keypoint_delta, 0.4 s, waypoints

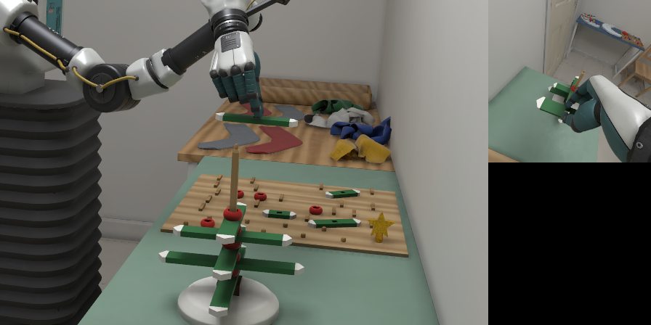R 34 223 1128, 34 94 -4, -13 1 -99, 3, tips 15 34 124, 16 58 125, 7 45 63, -10 43 56, -22 42 51. Base. Camera 513, 1 27 96, 100 -5 0

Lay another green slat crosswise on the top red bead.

R446464351500499496502499505t501515495i502487495m500500500r500500500l501499501 B500500500
